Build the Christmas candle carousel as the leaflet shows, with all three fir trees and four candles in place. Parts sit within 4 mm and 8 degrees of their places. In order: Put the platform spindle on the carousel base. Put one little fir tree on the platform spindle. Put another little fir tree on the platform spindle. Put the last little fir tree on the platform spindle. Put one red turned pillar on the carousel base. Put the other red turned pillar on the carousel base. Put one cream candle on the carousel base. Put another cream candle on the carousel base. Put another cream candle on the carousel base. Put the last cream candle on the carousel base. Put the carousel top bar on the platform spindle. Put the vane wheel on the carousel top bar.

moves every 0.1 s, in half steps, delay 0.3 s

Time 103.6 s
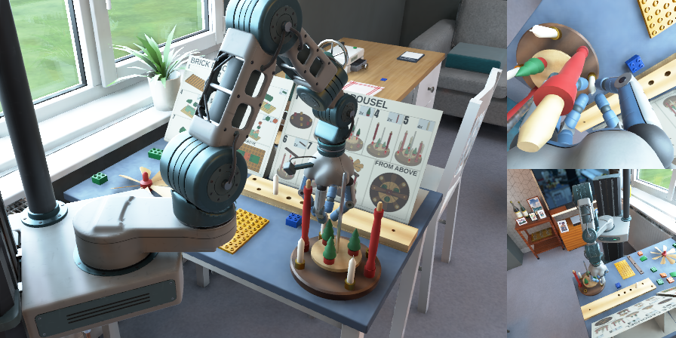C530 R543664489500600501542499591025t500478657i522500657m500522657r478500657e505549455

R485474570500474500500
R466484584498472501500
R451492591498472501500
R444498594500474500500
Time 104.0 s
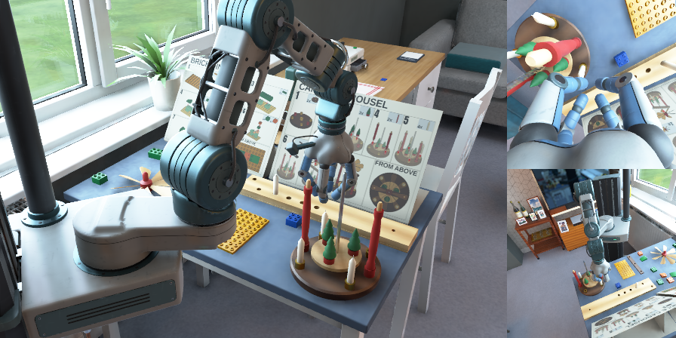C530 R543655498500600501531499595025t500478658i522500657m500522657r478500657e502547456

R441502590500474500500
R438506589500472500500
R438514587500470500500
R441522584502468499500
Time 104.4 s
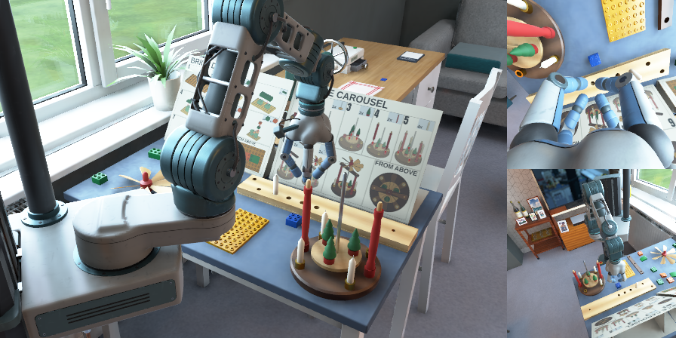C530 R532653518500600500511500599025t500478658i522500657m500522657r478500657e498548467

R452528568502472499500e491524549
R468532544502482499500
R485528519502490499500
R494516508
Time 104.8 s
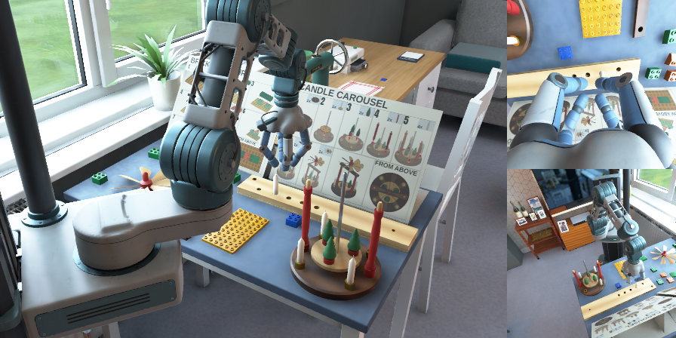C530 R519657536500600500488500599025t500478658i522500657m500522657r478500657e494551480

hold
hold
R501500497
hold
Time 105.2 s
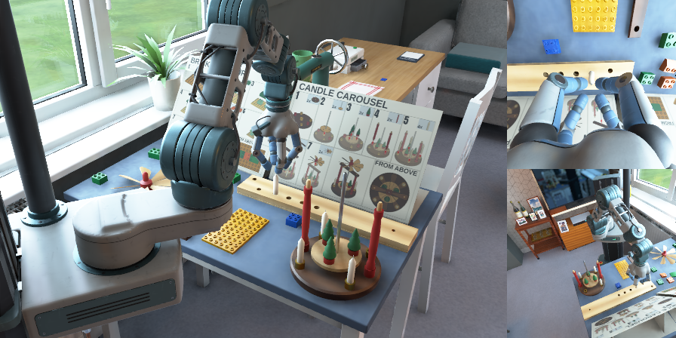C530 R516662540501600500481500598025t500478658i522500657m500522657r478500657e494555486

hold
hold
R500524500498500501500
R500548500
R500552500
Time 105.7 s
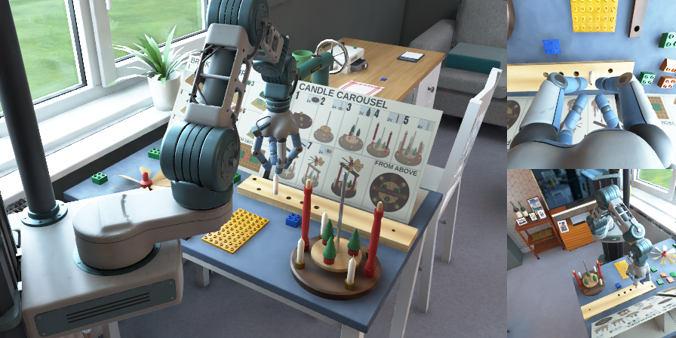C530 R516662540501600500482500598025t500478658i522500657m500522657r478500657e494555486

R499542498t500505500i495500500m500495500r505500500
R499524498
R500510500t500505500i495500500m500495500
Rt500505500i495500500m500495500r505500500
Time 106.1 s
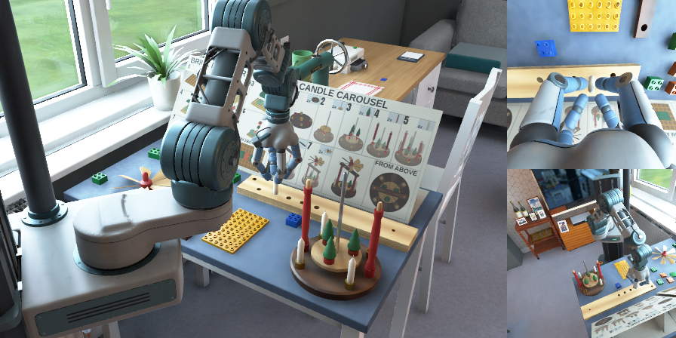C530 R516671540500600499482501598025t500478658i522500657m500522657r478500657e495558489

Rt500505500i495500500m500495500r505500500
Rt500505500i495500500m500495500r505500500
Rt500501500i499500500m500499500r501500500
Rt500511494i484500491m500484491r515500491
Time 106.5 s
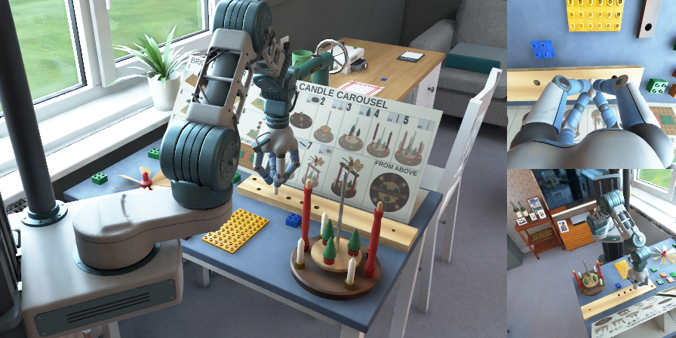C530 R516673540500600500482500598012t500485658i516500658m500516658r484500657e496560491

R500502500t500521486i470500478m500469478r530500479
Rt500527480i461500468m500460468r539500469
Rt500526481i462500469r537500470
Rt500525483i463500471r537500471
hold
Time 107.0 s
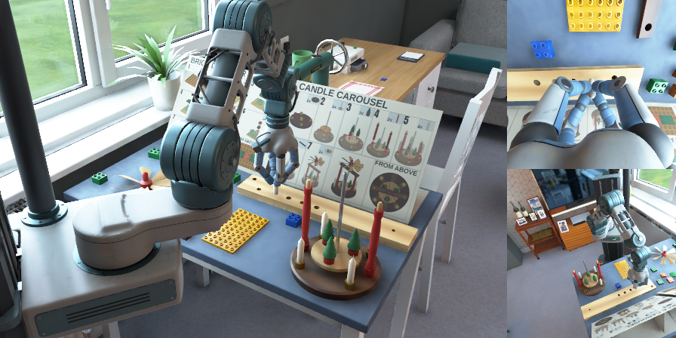C530 R516673540500600500482500598008t500487657i513500657m500514657r487500657e496560491

R500496500
R500478500
R503458497
R511452488501496502500
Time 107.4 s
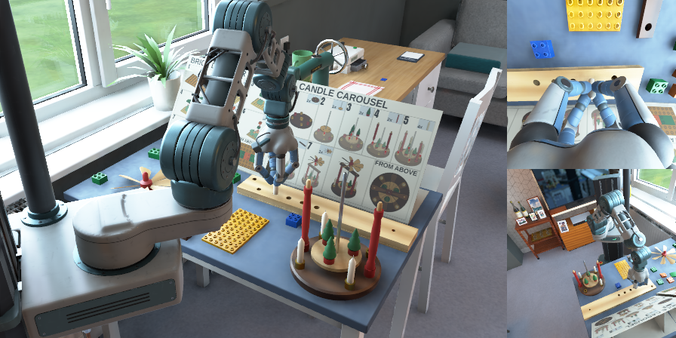C530 R516673540500600500482500598007t500488656i513500657m500514657r487500656e496560491

R522460472501490502500
R541468451498480501500
R556470434498474501500
R567474426499470503500
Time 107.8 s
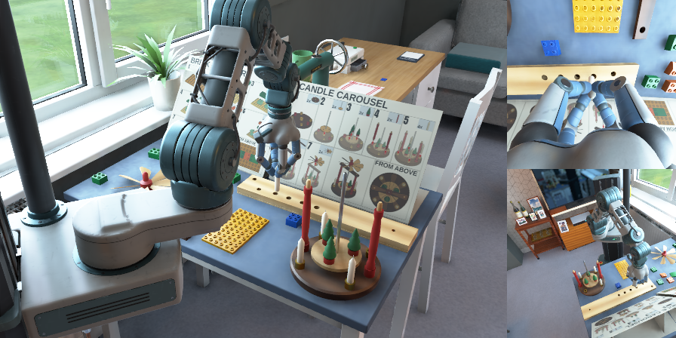C530 R518665538500600500479500598007t500488656i513500657m500514657r487500656e495556487

R567480422499468503500
R567484422498466501500
R567486422498466501500
R567488422498466501500
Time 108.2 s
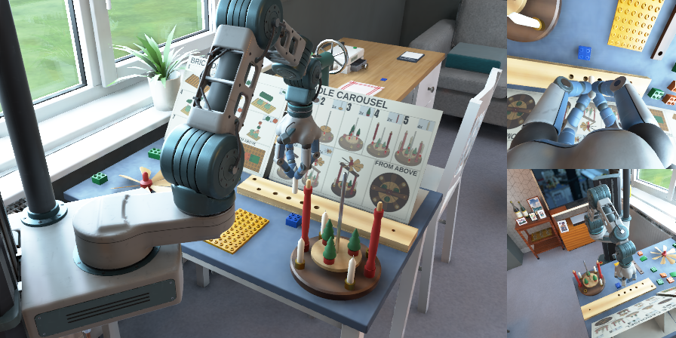C530 R530659524499600499460500592007t500488656i513500657m500514657r487500656e499553476

R567490420498466501500
R567492420498468501500
R564496419498474501500
R562502417497480499500
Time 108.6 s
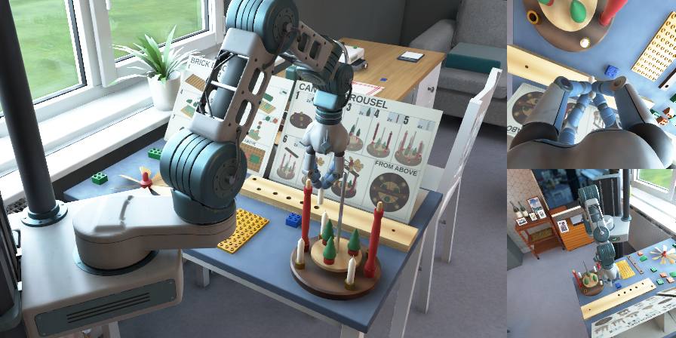C530 R544656507499600498438501579007t500488656i513500657m500514657r487500656e505552465

R559508416499486498500
R555516417
R551522423500498500500
R537526444
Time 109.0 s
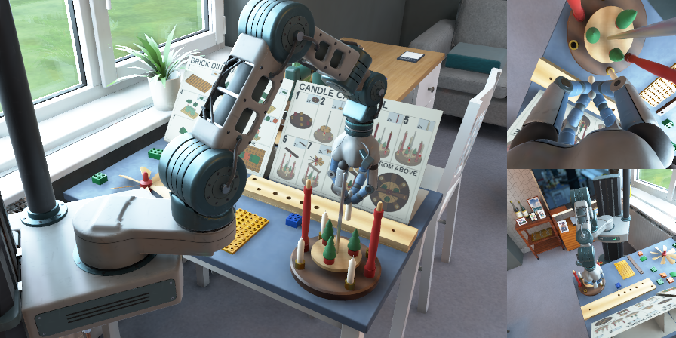C530 R558656489499600497425501566007t500488656i513500657m500514657r487500656e510552455

R523528465
R510520486
R503512495
R500506500
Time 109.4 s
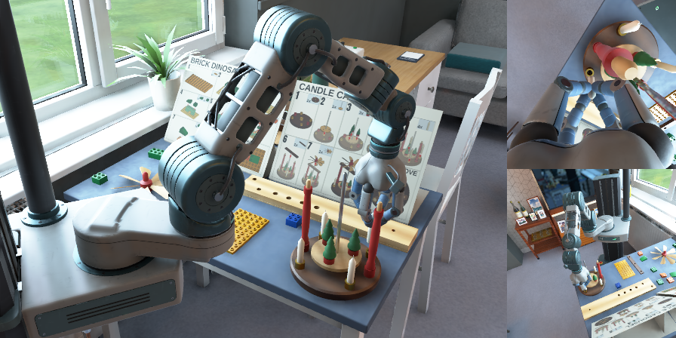C530 R568661475499600497424501565007t500488656i513500657m500514657r487500656e516555448

hold
hold
hold
hold
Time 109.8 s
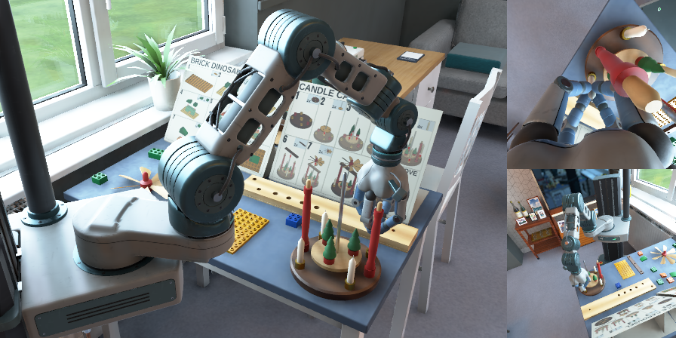C530 R568663474499600497424501565007t500488656i513500657m500514657r487500656e518556448

hold
R498504501
R497506503
R497510503
R498510501
R499510498
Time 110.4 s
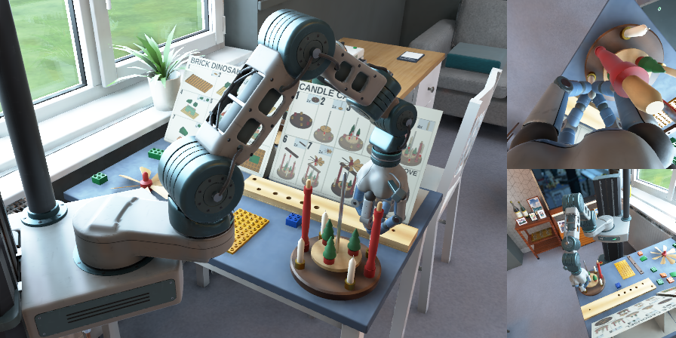C530 R568664474499600497424501565007t500488656i513500657m500514657r487500656e518556448

R501510497
R501512496
R501512496t500524484i463500470m500461468
R501510496
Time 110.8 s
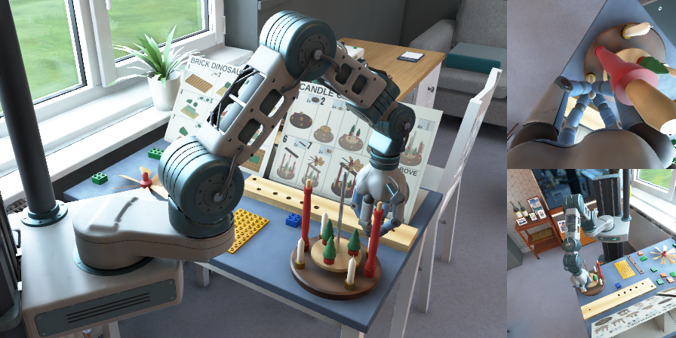C530 R568666474499600497424501565007t500488656i513500657m500514657r487500656e518557448

R501510497
R499508498
R500506500t500519489i470500479m500469478r529500480
Rt500507497i489500494m500489494r511500494
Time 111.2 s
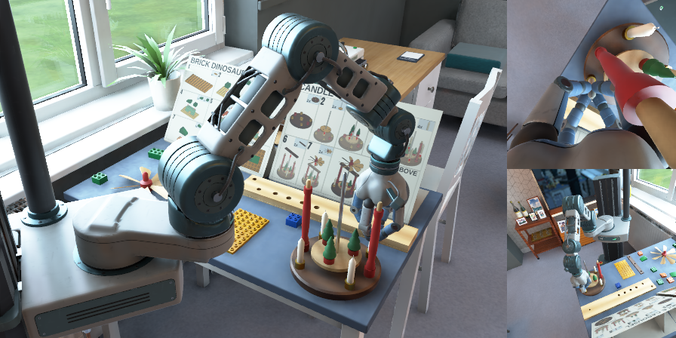C530 R568668474499600497424501565007t500488656i513500657m500513657r487500656e519558448

Rt500499500i501500500m500501500r499500500
Rt500497500i503500500m500503500r497500500
Rt500496500i504500500m500504500r496500500
Rt500497499
hold
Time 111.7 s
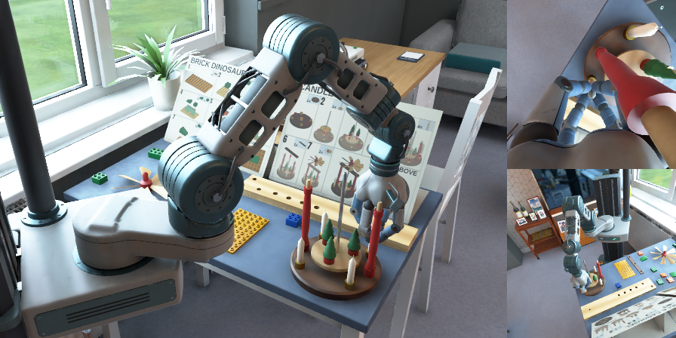C530 R568669474499600497424501565009t500486657i514500657m500515657r486500657e520558449

Rt500498500i502500500r498500500
Rt500498501m500501500
Rt500498501m500501500
Ri501500500m500501500r499500501
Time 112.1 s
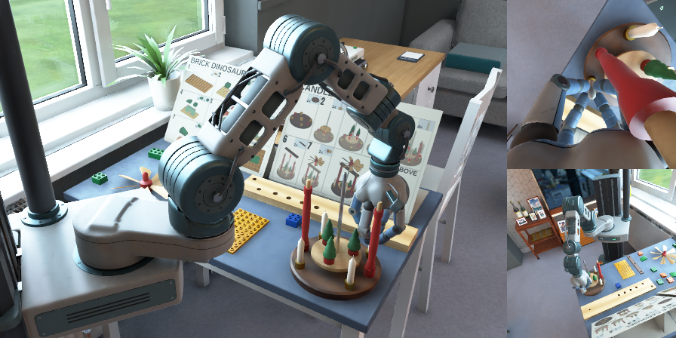C530 R568670474499600497424501565017t500482656i518500657m500519657r482500657e520559449

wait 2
R500472500t500497500i503500500m500503500r497500500
R498446501
R495442512500496500500
R494452527500490500500t500494500i506500500m500506500r494500500
R487464557500482500500t500485500i516500500m500516500r485500500
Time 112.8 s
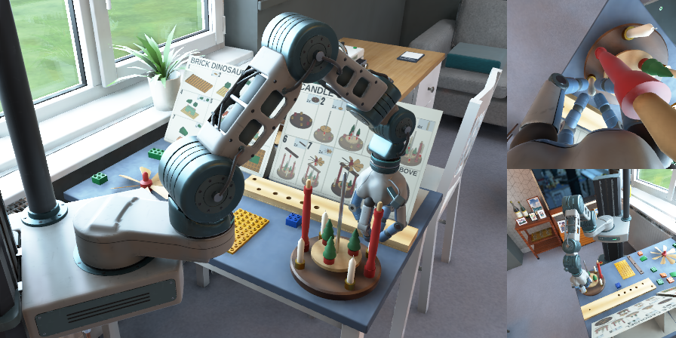C530 R568666474499600497424501565022t500479657i521500657m500521657r479500658e519558448

R477474579500474500500
R460486586500470500500i510500500e482502537
R448496580501472502500m500504500
R431504566503478501500r498500500
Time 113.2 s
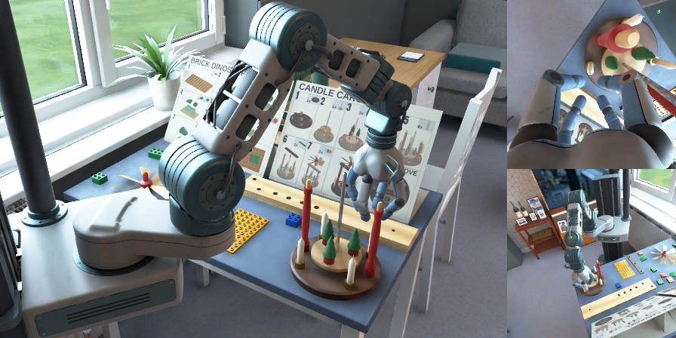C530 R566656482500600497418501557043t500468657i531500657m500531657r470500658e514554449

R416510558502480499500
R406514549500484500500
R403516539500486500500
R403520533501488502500
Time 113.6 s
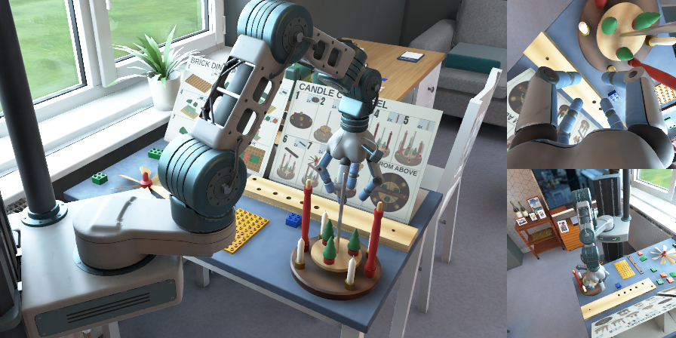C530 R553656498500600498409501540055t500463657i537500657m500537657r463500658e510553457

R400520530501490502500
R399522526501488502500
R401522525502486499500
R400524522500484500500
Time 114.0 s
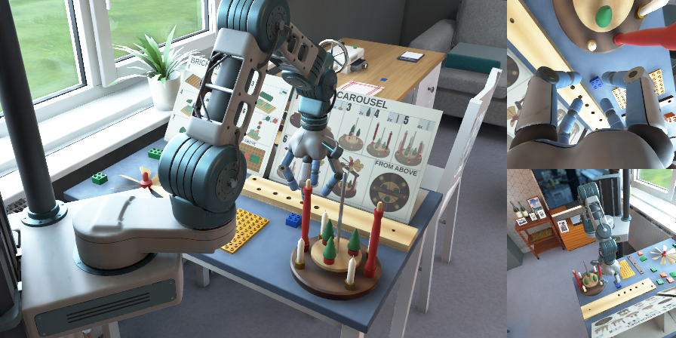C530 R532659507500600498405501531055t500463657i537500657m500537657r463500658e501550461

R400526522501482502500
R400528517501478502500
R400528515501476502500
R399530511503472501500
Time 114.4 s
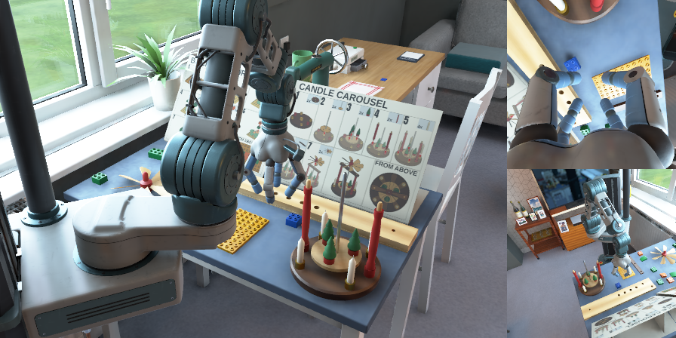C530 R511665512501600498402501520055t500463657i537500657m500537657r463500658e493548465

R402534508503470501500
R405536505501468502500
R409536506501468502500
R430534504500476500500e465518528
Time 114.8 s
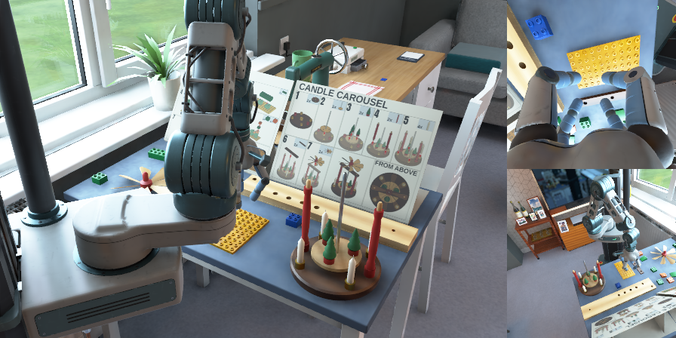C530 R489671515501600499400501501055t500463657i537500657m500537657r463500658e484548471

R454528502502484499500e474516523
R479520500e488512514
R494512500501498502500
R500506500
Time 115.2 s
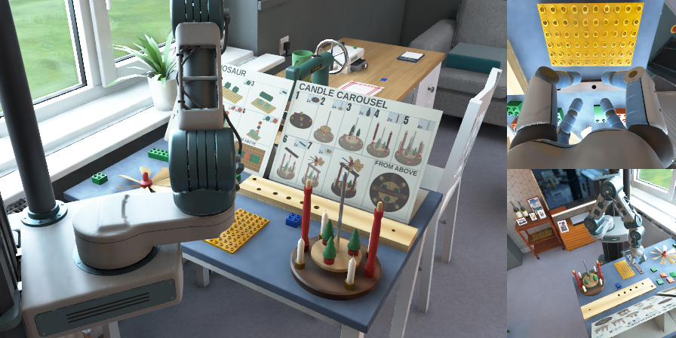C530 R472679516501600499402501481055t500463657i537500657m500537657r463500658e476551479

hold
hold
R502500499
hold
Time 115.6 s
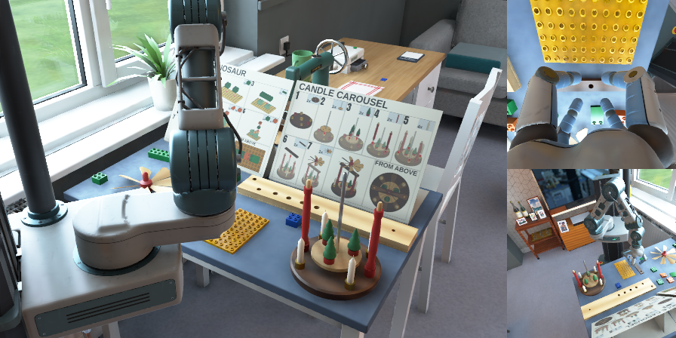C530 R470681516500600500402500479055t500463657i537500657m500537657r463500658e474553481

hold
R500512500
R500522500
R500524500
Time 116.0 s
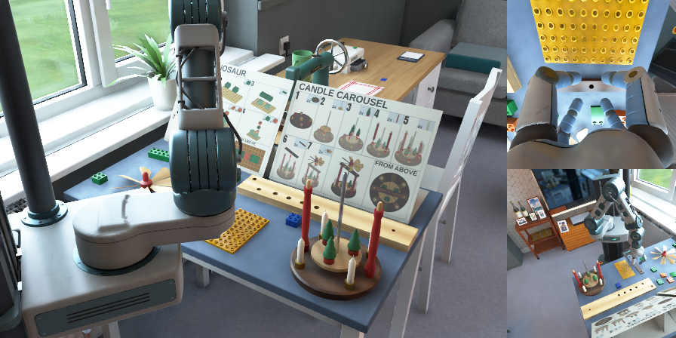C530 R471681516500600500402500479055t500463657i537500657m500537657r463500658e474553481

R500520500t500504500i495500500m500495500r505500500
R500512500
R501506502t500504500m500495500r505500500
Rt500504500i496500500m500495500r505500500
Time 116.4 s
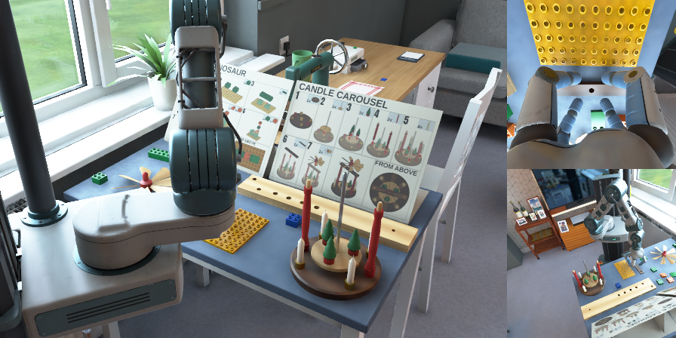C530 R471686516500600500402500479055t500463657i537500657m500537657r463500658e474555484

Rt500504500i496500500m500495500r505500500
Rt500504500i496500500m500495500r505500500
Rt500504500i495500500m500499500r505500500
Rt500502499i496500498m500495498r505500498
